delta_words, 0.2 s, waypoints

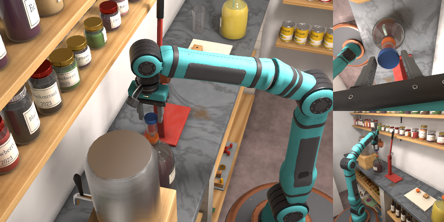R -83 952 955, 0 100 0, -97 0 26, 50. Base. Camera 1284, -3 70 72, 100 4 0

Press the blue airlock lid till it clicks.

R left 1 up 12 B500500500
